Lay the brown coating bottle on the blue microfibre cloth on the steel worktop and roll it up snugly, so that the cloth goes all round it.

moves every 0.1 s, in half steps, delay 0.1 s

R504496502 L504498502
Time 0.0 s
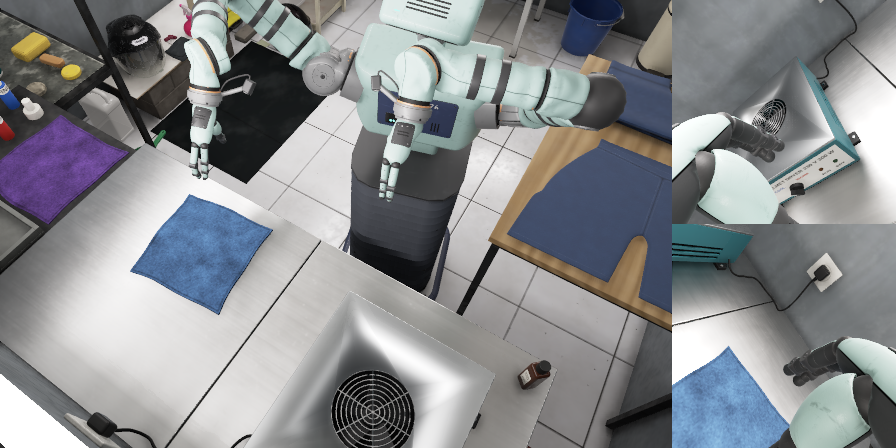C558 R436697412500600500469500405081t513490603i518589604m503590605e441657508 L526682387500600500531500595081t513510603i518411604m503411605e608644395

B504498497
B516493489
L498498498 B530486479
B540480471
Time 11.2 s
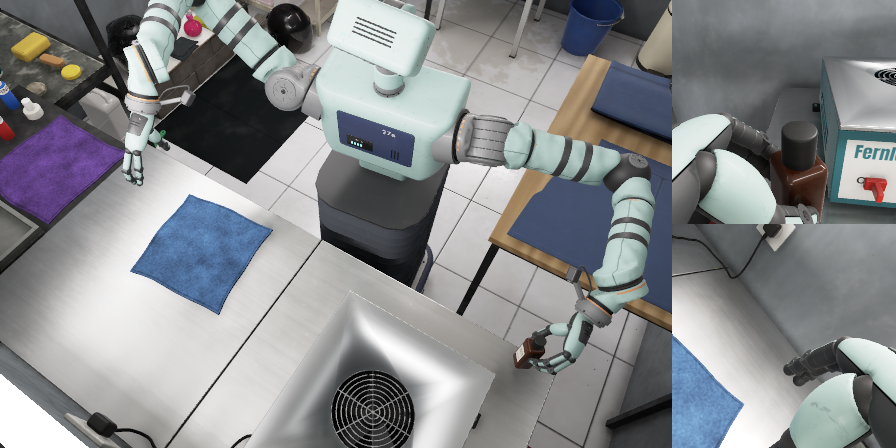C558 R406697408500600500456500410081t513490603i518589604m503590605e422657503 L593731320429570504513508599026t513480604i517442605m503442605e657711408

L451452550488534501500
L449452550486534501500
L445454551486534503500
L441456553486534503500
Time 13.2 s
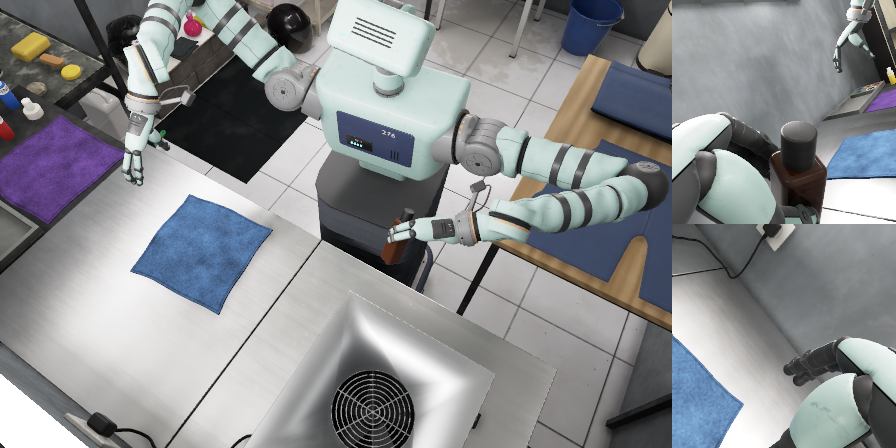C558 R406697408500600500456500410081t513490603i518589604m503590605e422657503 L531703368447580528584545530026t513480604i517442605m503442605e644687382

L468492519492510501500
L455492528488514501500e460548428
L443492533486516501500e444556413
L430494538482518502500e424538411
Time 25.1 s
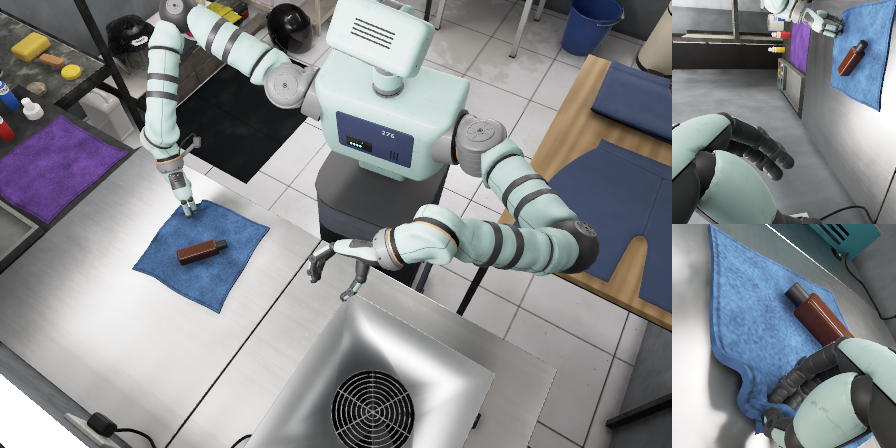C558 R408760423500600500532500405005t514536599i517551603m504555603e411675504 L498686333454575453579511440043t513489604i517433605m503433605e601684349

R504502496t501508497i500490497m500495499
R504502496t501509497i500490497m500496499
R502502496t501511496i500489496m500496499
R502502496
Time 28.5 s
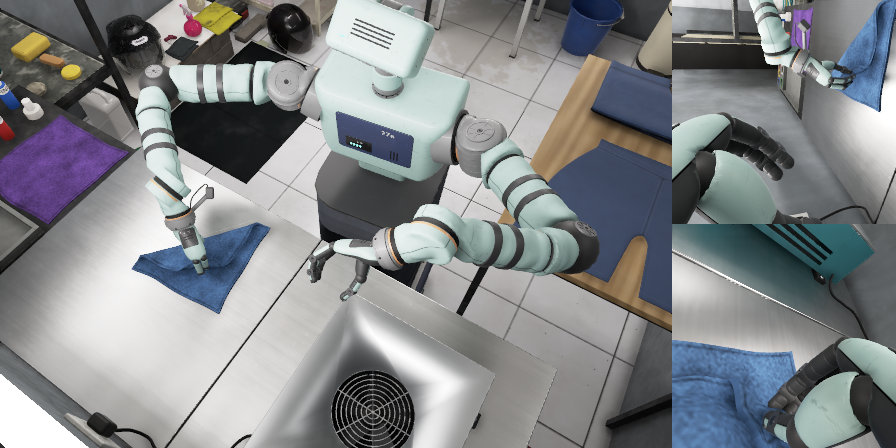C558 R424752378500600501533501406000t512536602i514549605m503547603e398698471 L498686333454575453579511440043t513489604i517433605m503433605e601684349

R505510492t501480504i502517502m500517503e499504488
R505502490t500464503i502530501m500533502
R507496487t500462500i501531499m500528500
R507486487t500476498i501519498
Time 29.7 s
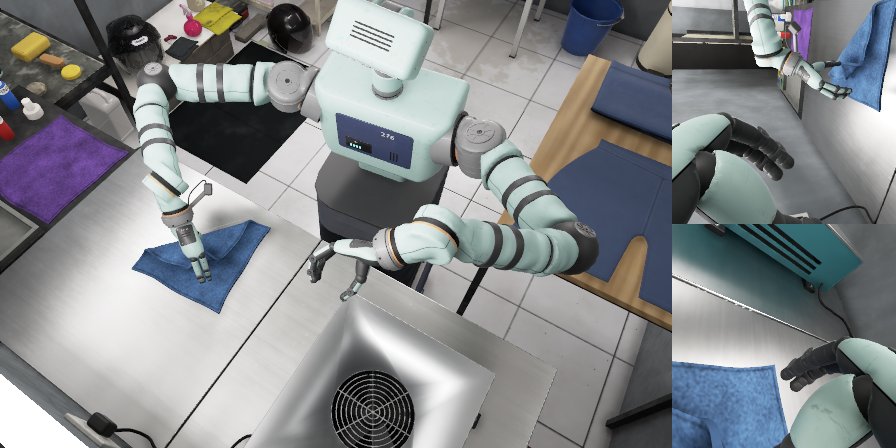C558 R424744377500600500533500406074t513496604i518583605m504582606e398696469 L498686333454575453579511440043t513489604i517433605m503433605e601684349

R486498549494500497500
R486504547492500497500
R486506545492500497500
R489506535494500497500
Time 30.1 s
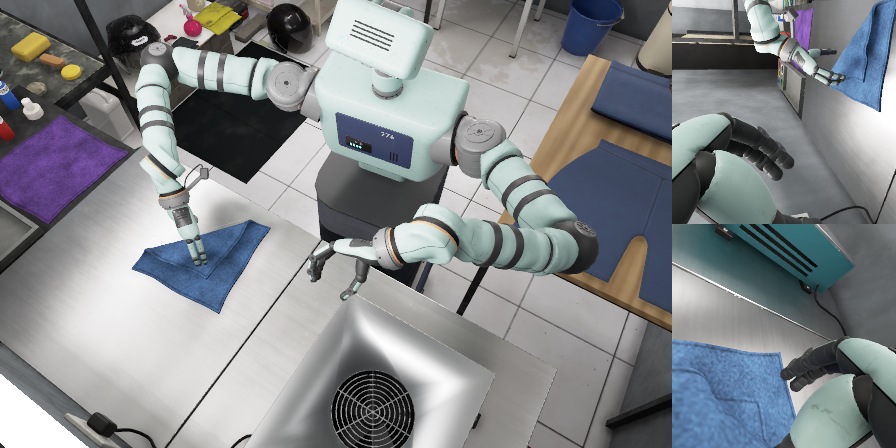C558 R421744387501600495533495406074t513496604i518583605m504582606e399691481 L498686333454575453579511440043t513489604i517433605m503433605e601684349

R494502522496500498500
R499500512
hold
hold
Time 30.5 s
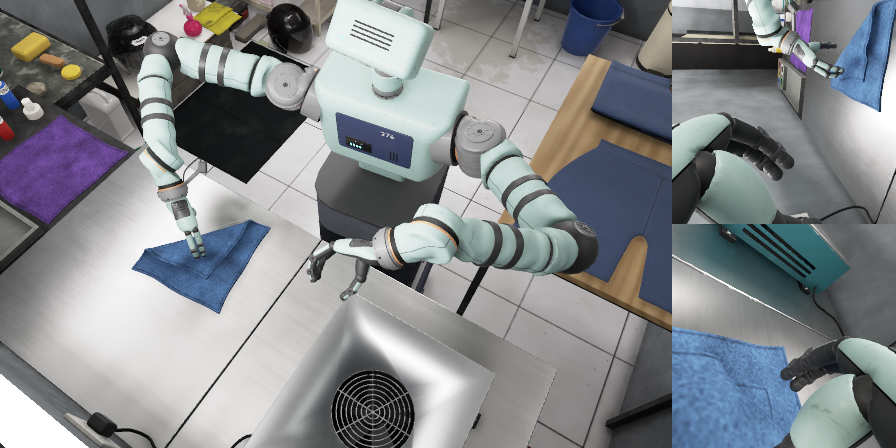C558 R419745391503600492533492406074t513496604i518583605m504582606e401689487 L498686333454575453579511440043t513489604i517433605m503433605e601684349

hold
R499524508484500495500t500501500i500499500
R497550514469500489500t500504500i500497500m500498499
R497546514463500487500t500504501m499500500
R497532508465500489500t500510501i500494501m500497500
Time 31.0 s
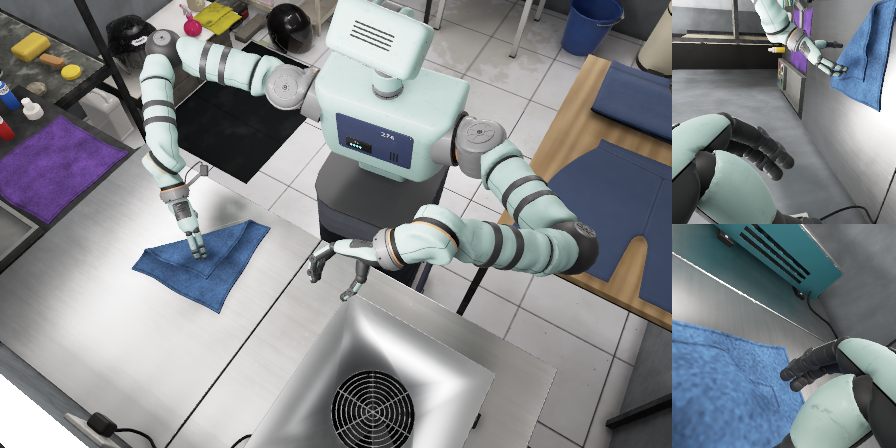C558 R419751392507598481532480408072t513497604i518581605m504582605e402689490 L498686333454575453579511440043t513489604i517433605m503433605e601684349

R496516504476502494500t500505500i500496500m500495500
R500504502494502499500t500508500i500491500m500490500
R506496497514498505500t500508500i500490500m500488500
R509492491527498510500t500509500i500489500m500488500
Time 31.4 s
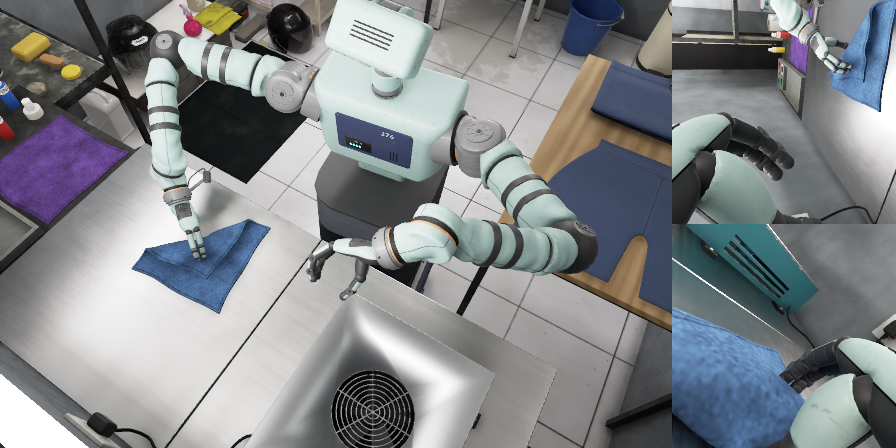C558 R418756392512593465530463412058t513505605i518575606m504576605e402693494 L498686333454575453579511440043t513489604i517433605m503433605e601684349

R505492488535500513500t500509500i500489500m500488500
R505492488537500513500t500509500i500495500m500495500
R503492488537502513500t500502500i500494500m500495500
R503492488535502513500t500504499
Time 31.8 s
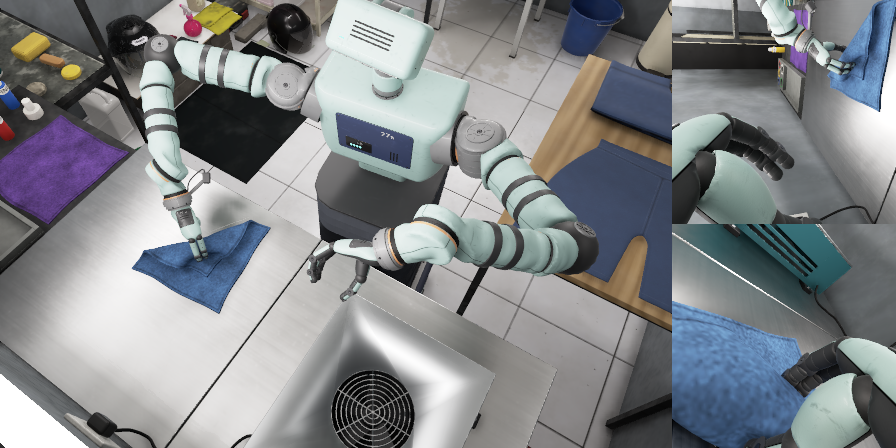C558 R419755391504599489533488406037t513514605i518563606m504563606e400691486 L498686333454575453579511440043t513489604i517433605m503433605e601684349

R507494489535500513500t500508498i500493499m500496499
R507494489537500513500t501517496i500489497m500494498
R507494487537500513500t501524494i500485495m500492497
R507496489537500513500i499485496
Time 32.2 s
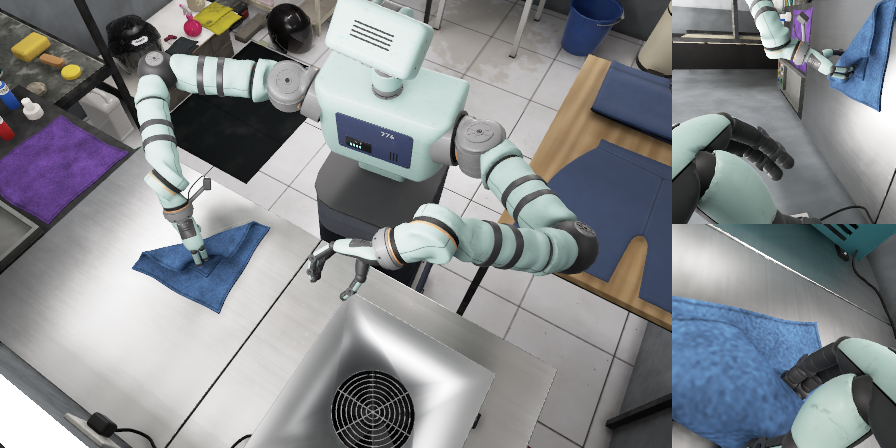C558 R420754389495599516532517407035t513514605i518560606m504561605e398693473 L498686333454575453579511440043t513489604i517433605m503433605e601684349

R507496489537500513500
R507496489537500513500
R507498491535500513500
R507498491535500513500i500485496
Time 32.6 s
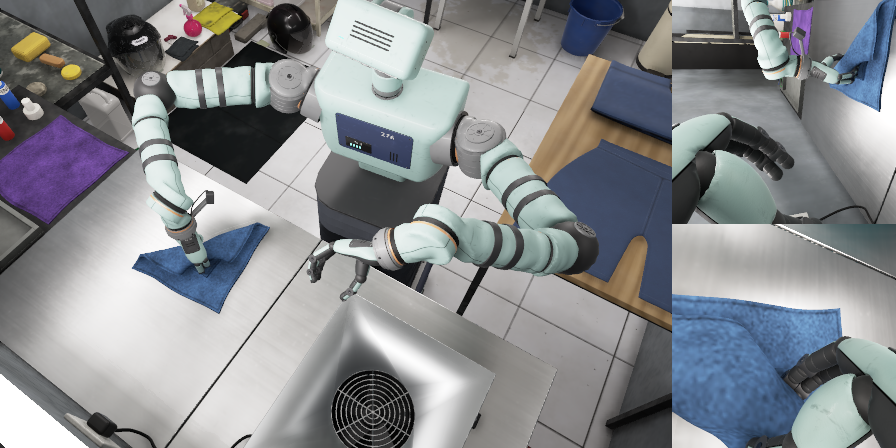C558 R420754387487591540530542414034t513514605i517560605m503561605e400693457 L498686333454575453579511440043t513489604i517433605m503433605e601684349

R505498490537500513500
R505498490537500513500
R507500491535500513500
R507500491533500511500m500492498
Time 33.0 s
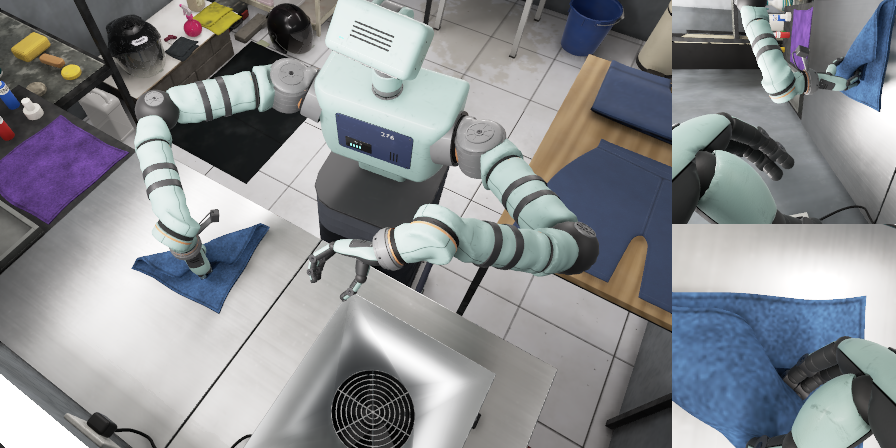C558 R421754385478572566523569432034t512515605i518560605m503561605e405692441 L498686333454575453579511440043t513489604i517433605m503433605e601684349

R505498494t501519496i500488497m500494498
R502496498500498502500t501509499i500496499m500499500
R500492500482498494500t500501500i500503500m500503500 L500496504
R502490498469500489500
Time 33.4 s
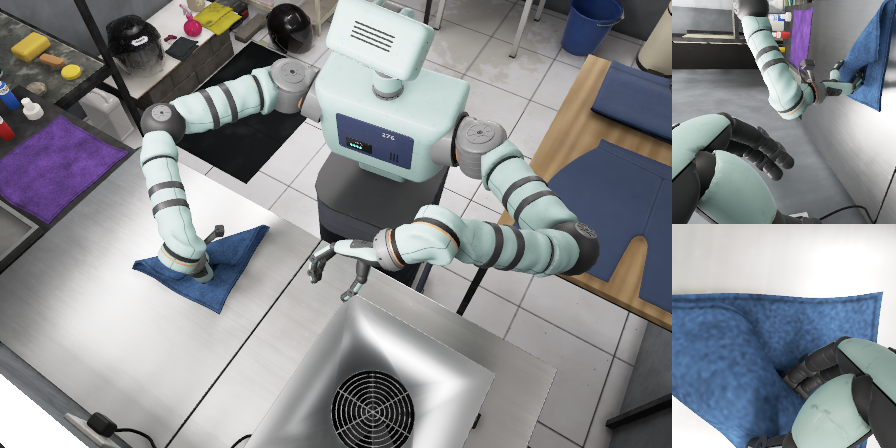C558 R422754383475560575520580443034t513514605i518560605m503561605e409692433 L498686333454575453579511440043t513489604i517433605m503433605e601684349

R503488492463500489500t500497500i500506500m500506500
R505488486463500487500t500499500i500503500m500503500
R510492479463502487500t500494500i500506500m500506500
R510494475465502489500t500498500i500501500m500501500
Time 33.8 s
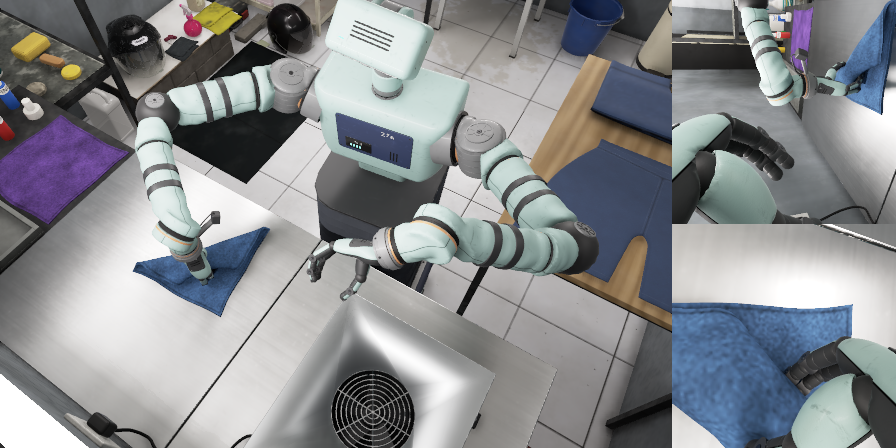C558 R423752380480580557526560424042t513512605i518566605m503567605e404693442 L498686333454575453579511440043t513489604i517433605m503433605e601684349

R511492471467500489500t500494500i500505500m500505500
R511492471469498489500t500498500i500502500m500502500
R510492473471500489500t501494500i500506500m500506500
R512490475473500490500t501497500i500503500m500503500
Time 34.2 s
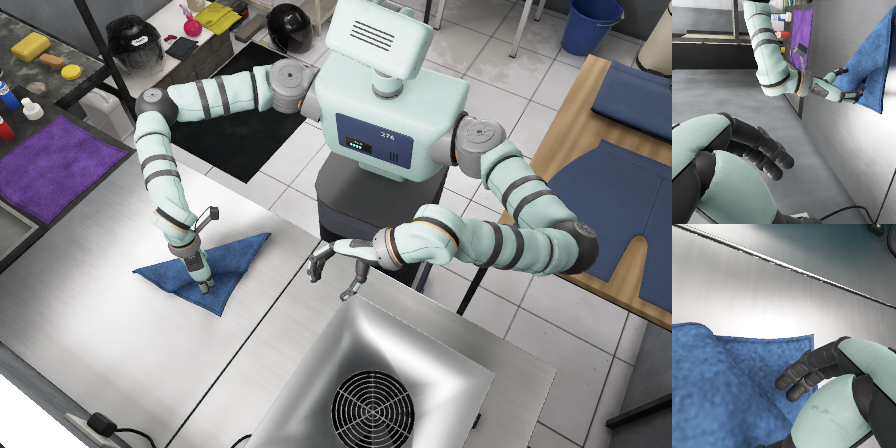C558 R425752374487592537530540413051t512507605i518570606m503570605e402696448 L498686333454575453579511440043t513489604i517433605m503433605e601684349

R510482483479500492500t501495500i500505500m500505500
R503470492482500494500t500497500m500504500
R497466514479500492500t500494500i500507500m500507500
R491470535471500489500t500496500
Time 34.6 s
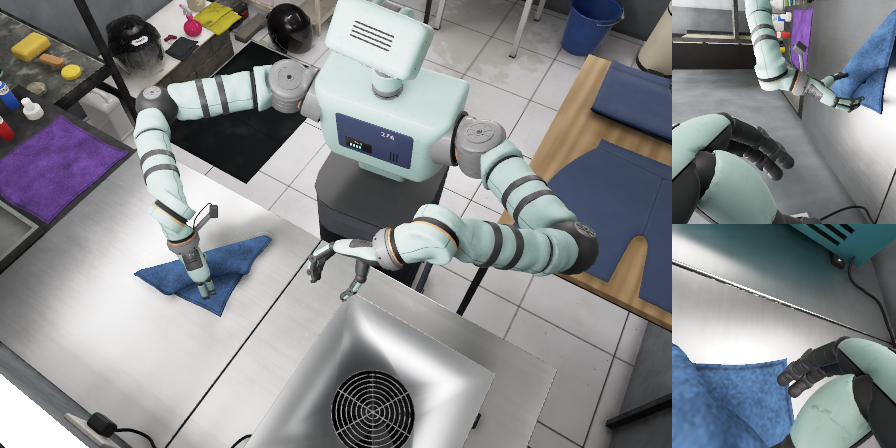C558 R427748368494598519532520407064t513500605i518576606m503576605e401697452 L498686333454575453579511440043t513489604i517433605m503433605e601684349

R483484559467500489500t500498500
R478496570467500489500
R484500549479500492500t500501500
R494498518
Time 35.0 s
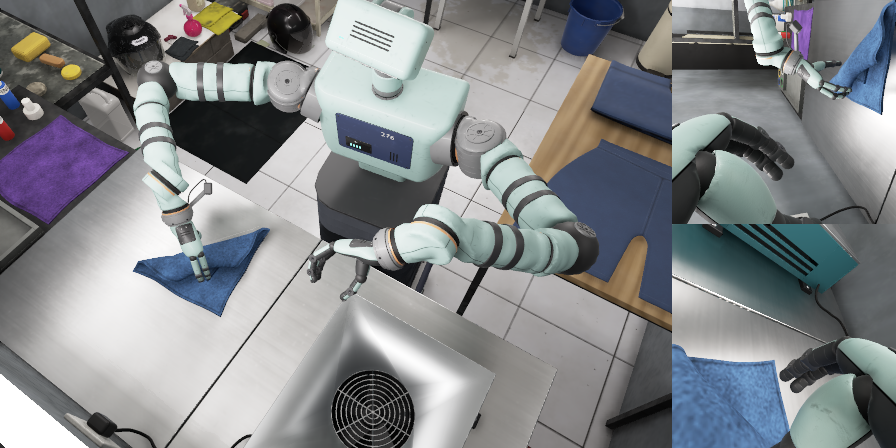C558 R424745377500600498533498405073t513496605i518581606m503581605e398695473 L498686333454575453579511440043t513489604i517433605m503433605e601684349

R502498500
hold
hold
hold
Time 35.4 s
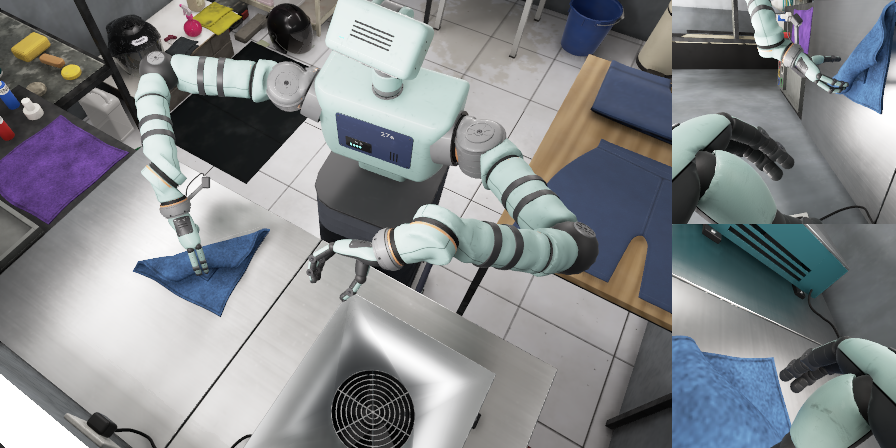C558 R422745380503600492532491406072t513497605i518581606m503581605e398694477 L498686333454575453579511440043t513489604i517433605m503433605e600684349

R501496506
hold
R502498502
hold
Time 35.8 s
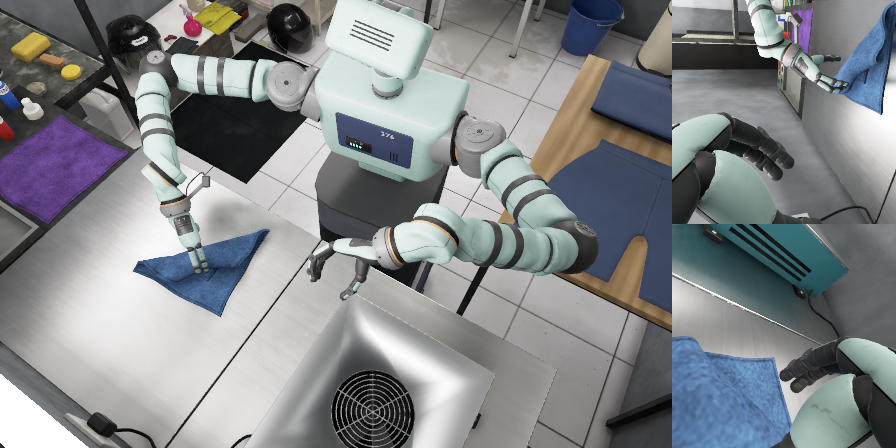C558 R422745381503600492532491406072t513497605i518581606m503581605e399694477 L498686333454575453579511440043t513489604i517433605m503433605e601684349

hold
hold
R499498514t500497500i500503500m500503500
R496504522496500500500t500498500i500502500
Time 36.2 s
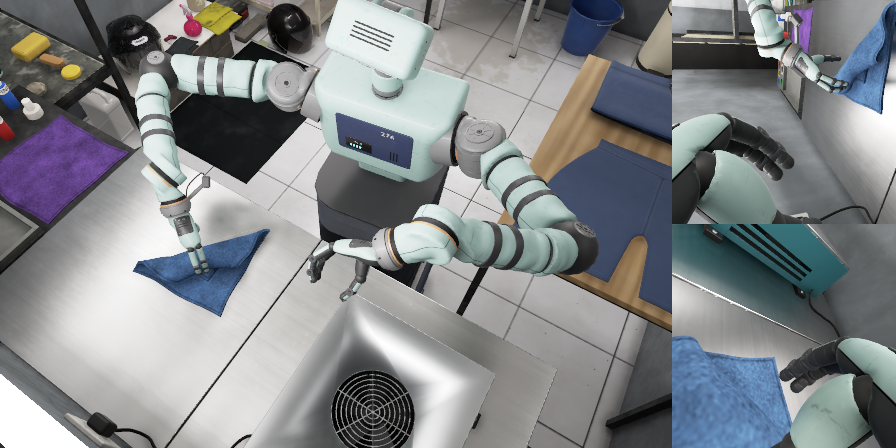C558 R422745381503600492532491406072t513497605i518581606m503581605e399694477 L498686333454575453579511440043t513489604i517433605m503433605e601684349

R496518518482500494500m500502500
R499532510471500489500t500503500i500498500m500498500
R501534508465500487500t500503501i500499500m500499500
R499528506465500489500t500509501i500495501m500497500
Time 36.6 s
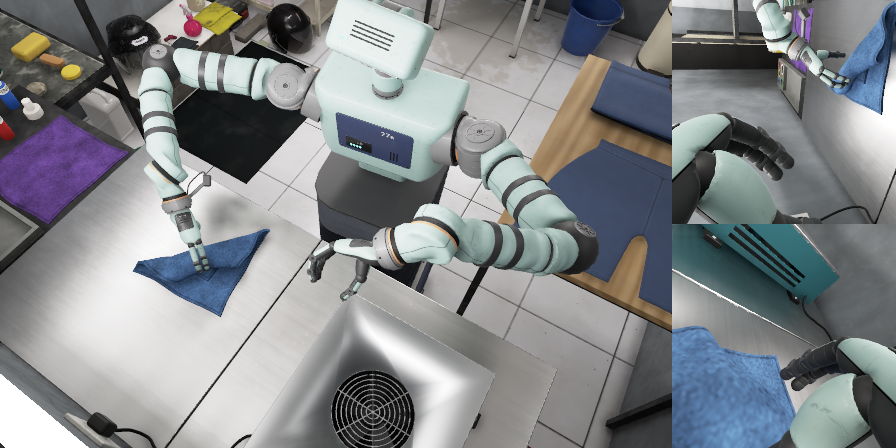C558 R422749383507598480532479408075t513496605i518583606m503583605e399694484 L498686333454575453579511440043t513489604i517433605m503433605e601684349

R500516504478500494500t499500500i500501500m501500500
R500504502492500497500t500506501i500496501m500497500
Rt500513501i500491501m500495500
Rt500497499i500501499m500498500
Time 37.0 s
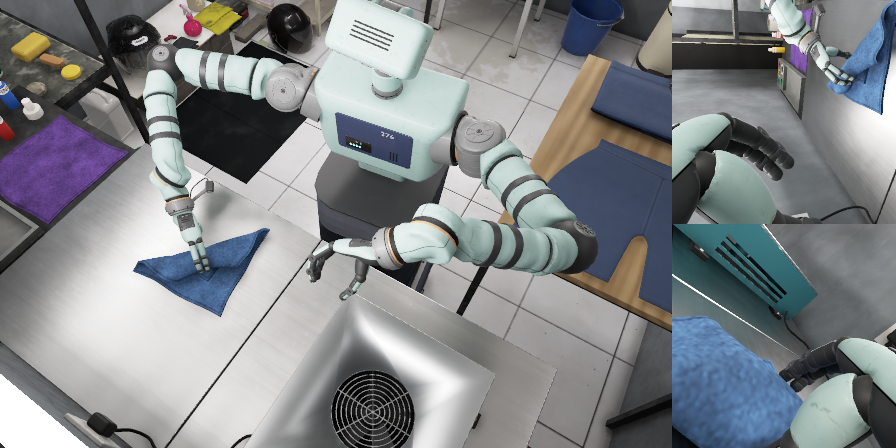C558 R421753384512593464530462413068t513500606i518581606m504581605e400698488 L498686333454575453579511440043t513489604i517433605m503433605e600684349

Rt500499498i500499498m500495499
Rt500501498i500495499m500490500
Rt500507499i500490499m500488500
Rt500510500i500488500m500488500
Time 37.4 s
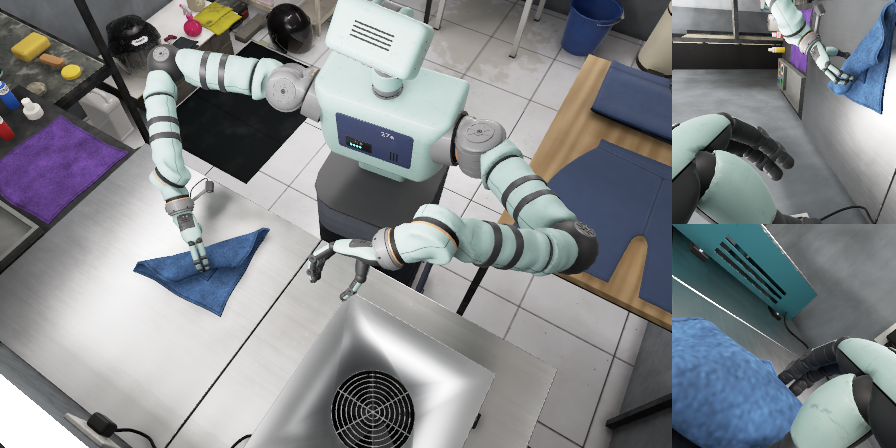C558 R422754384513593464530462413061t513503605i518577605m503576605e400698488 L498686333454575453579511440043t513489604i517433605m503433605e600684349

Rt500511500i500488500m500489500
Rt500510500i500495500m500495500
Rt500503500i500495500m500496500
Rm500498499
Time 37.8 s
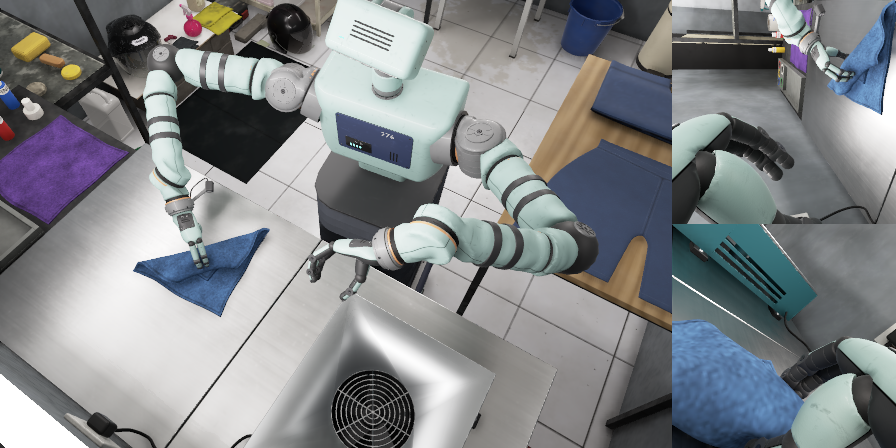C558 R422754384513593464530462413037t513513605i518563605m503562606e400698488 L498686333454575453579511440043t513489604i517433605m503433605e600684349

Rt501511498i500491498m500494498
Rt501520496i499487497m500492498
Rt501522495i499485496m500491498
R504496500502500502500
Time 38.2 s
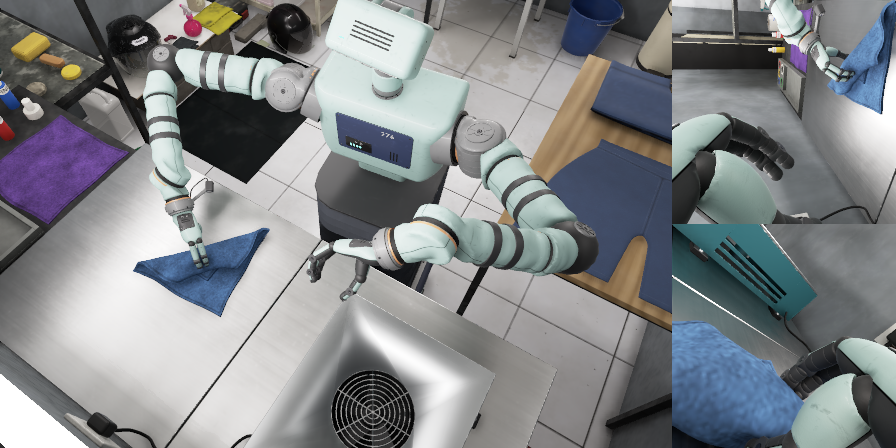C558 R422753384513593464530462413035t513514605i518561605m503561605e400698488 L498686333454575453579511440043t513489604i517433605m503433605e600684349

R506494497516500505500t502522495
R507494491529500509500
R505492486535500511500
R505492488537502513500m501491497
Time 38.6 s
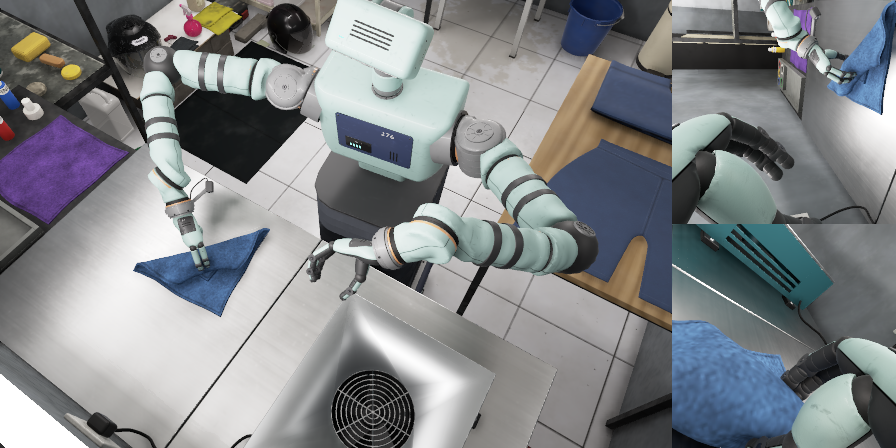C558 R422753383509596475532473409035t513514605i517561605m503561606e399696484 L498686333454575453579511440043t513489604i517433605m503433605e600684349

R505492488537502515500
R505492488537500513500
R507494489537500511500
R507496489535500513500
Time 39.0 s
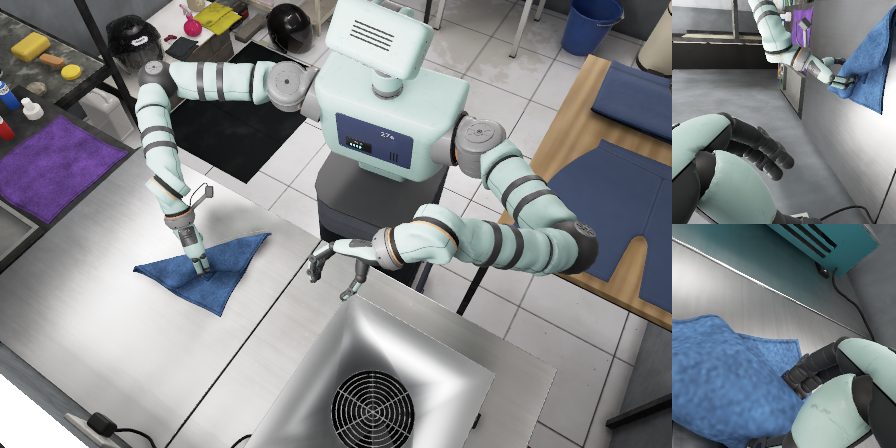C558 R422753381498600507532507406035t513514605i517561605m504561605e398696472 L498686333454575453579511440043t513489604i517433605m503433605e601684349

R507496489535500513500
R507496489537500513500
R507498489537498513500
R507500489535498513500
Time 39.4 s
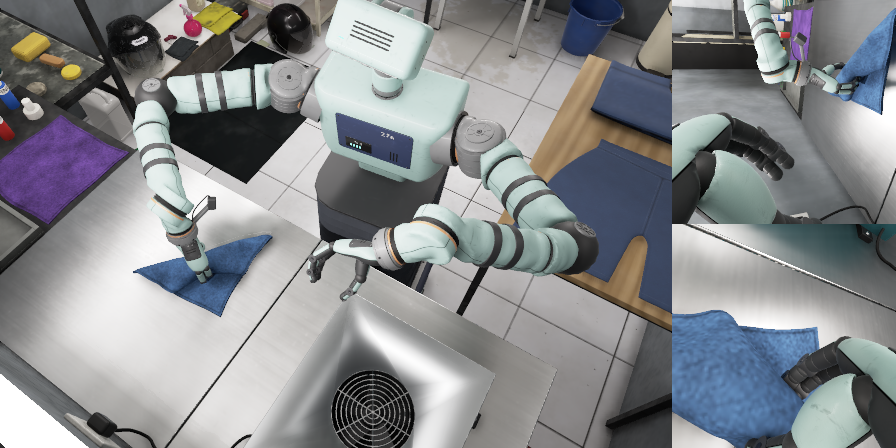C558 R423752378489593534530535411035t513514605i517561605m504561605e400696456 L498686333454575453579511440043t513489604i517433605m503433605e601684349

R507500491535500513500
R505500490537500513500
R505502490537500513500
R505502490535500513500
